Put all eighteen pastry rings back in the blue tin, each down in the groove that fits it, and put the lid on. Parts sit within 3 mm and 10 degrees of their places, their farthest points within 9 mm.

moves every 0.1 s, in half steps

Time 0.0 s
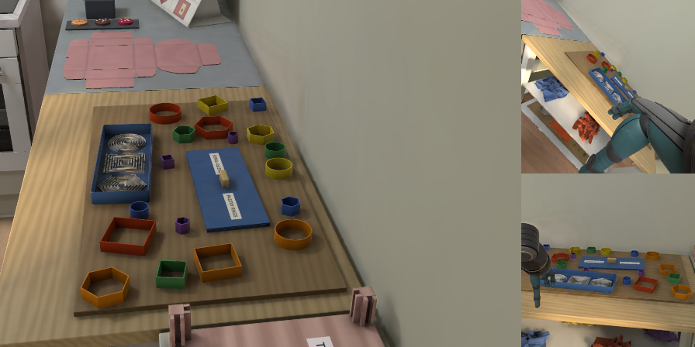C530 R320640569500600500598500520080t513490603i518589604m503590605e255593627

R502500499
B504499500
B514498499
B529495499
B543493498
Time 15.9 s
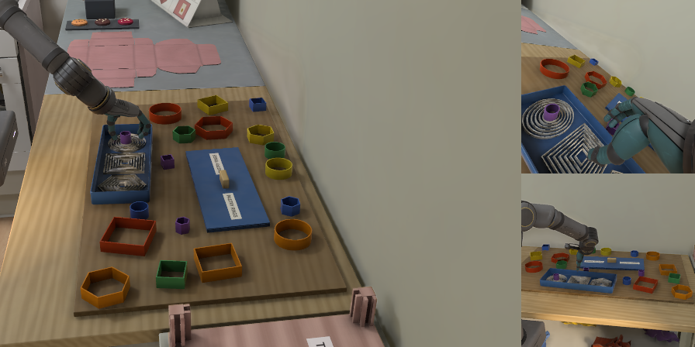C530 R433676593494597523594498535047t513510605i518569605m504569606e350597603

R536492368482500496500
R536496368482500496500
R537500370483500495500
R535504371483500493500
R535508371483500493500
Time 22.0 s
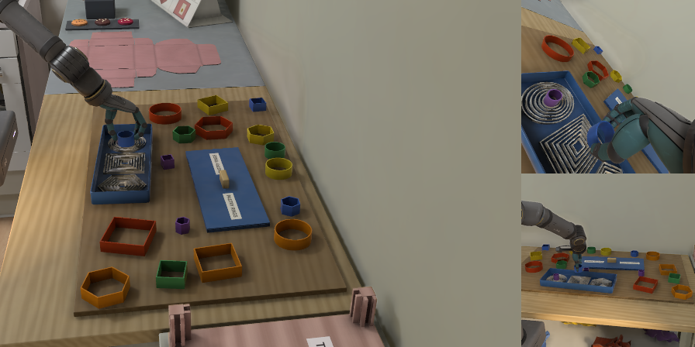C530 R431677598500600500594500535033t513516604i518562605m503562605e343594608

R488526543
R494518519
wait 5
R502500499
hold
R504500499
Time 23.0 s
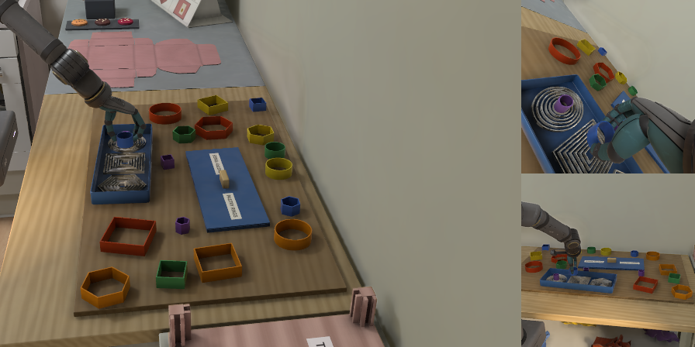C530 R430680602500600500594500535033t513516604i518562605m503562605e342593609

hold
hold
hold
B500501500
B500510500
R500500500 B501525500
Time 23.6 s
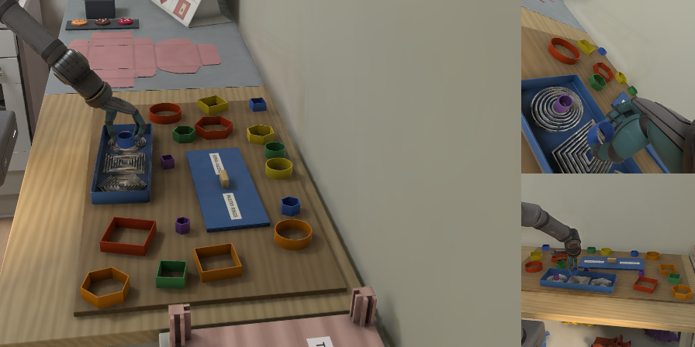C530 R430681602500600500594500535033t513516604i518562605m503562605e342593610

B501540500
B501547500
Rt499510498i499494499 B501544500
B501531500
hold
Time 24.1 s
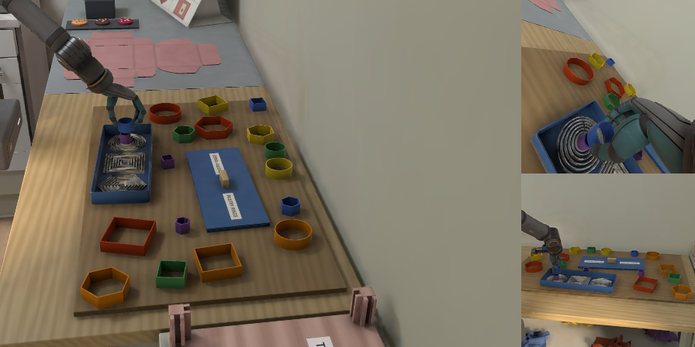C530 R426680623500600500594500535033t512516604i518562605m503562605e339593630

hold
hold
hold
hold
hold
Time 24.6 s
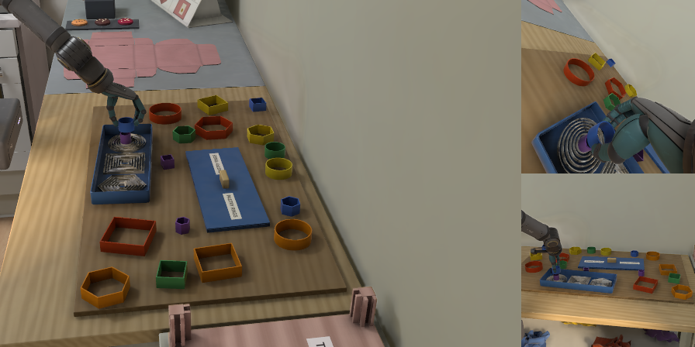C530 R427680622500600500594500535033t512516604i518562605m503562605e339593630

hold
hold
R500504500t502510498m500496499
R500510500503500501500
R500514500
R500514500
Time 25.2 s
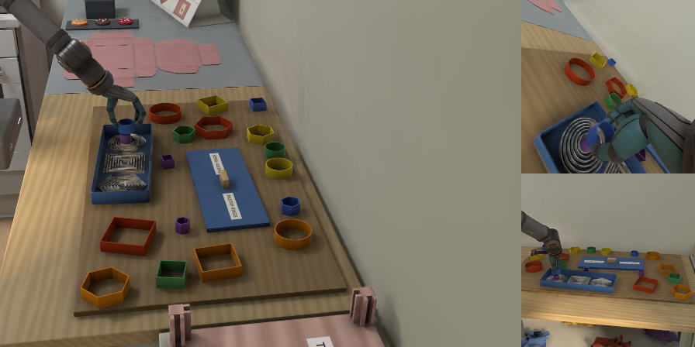C530 R426682622500600501594500535033t513516604i518562605m503562605e340594630

R500514500
R500514500
R500514500
R502514499
R501514497
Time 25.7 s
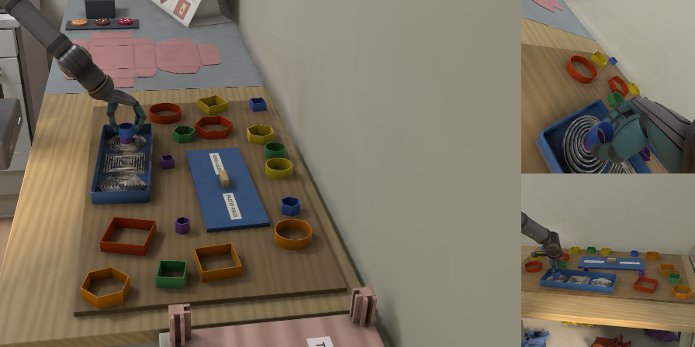C530 R426685622499600501594500535033t513516604i518562605m503562605e341594629

R501516497
R500516500
R500514500
R501514502t500510498
R500514500
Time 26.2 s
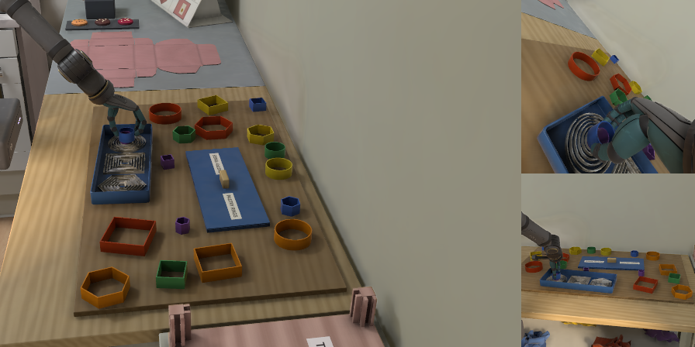C530 R426688622499600501594500535033t513516604i518562605m503562605e343595629

R500514500
R500514500
R502512499
R502512499
hold
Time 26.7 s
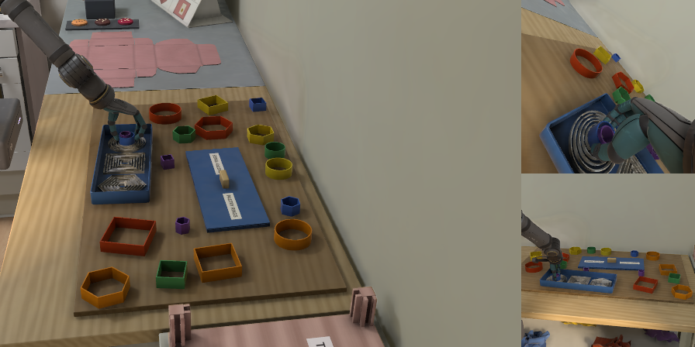C530 R426691622499600501594500535033t513516604i518562605m503562605e344596628

hold
hold
R500500500t500507499i500496499m501498499
R500498500t500502500i500499500m500499500
Rt500499500i500501500m500501500
R502496499t500498500i500502500m500501500
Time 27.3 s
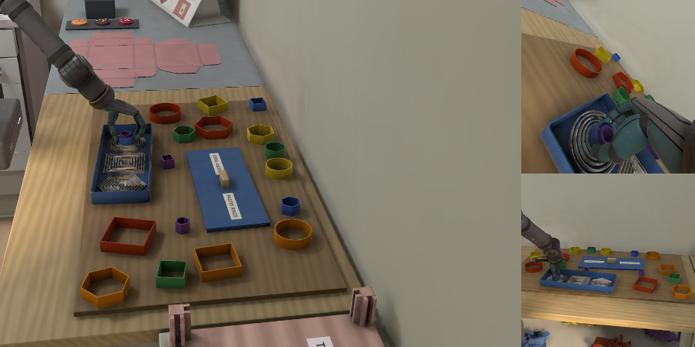C530 R426691622499600501594500535036t513515604i518563605m503563605e345596628

R502496499t500498500i500502500m500502500
R502494499t500498500i500503500m500503500
R500492500t500496500i500504500m500504500
R500486500
R499476498m500503500
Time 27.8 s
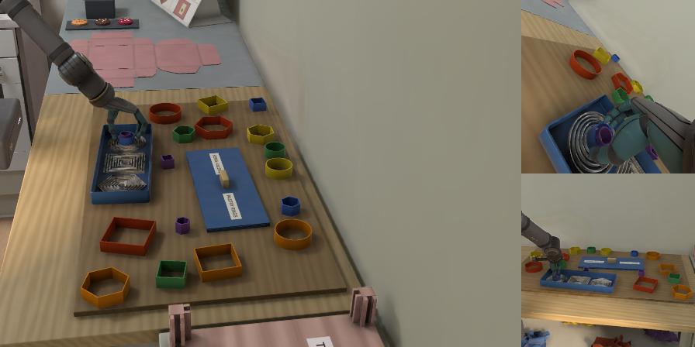C530 R426689622499600501594500535044t513511604i518568605m503568605e344595628

R501466497
R502464499i500501500
R500470500
R500482500
hold
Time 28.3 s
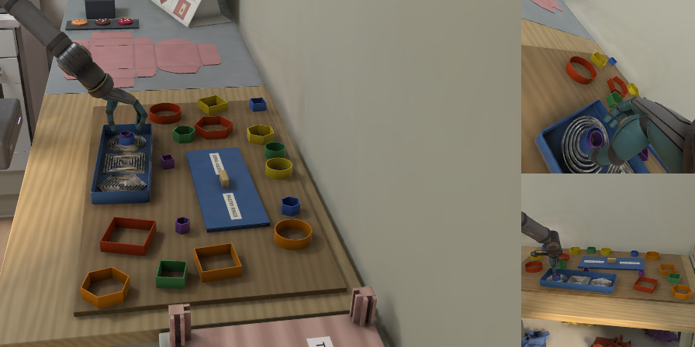C530 R426683622500600501594500535046t513510604i518569605m503569605e341594629

R502496499
hold
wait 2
R510498492500502500500t500505500i500495500m500495500
R519496483500506500500
R532492472500516500500
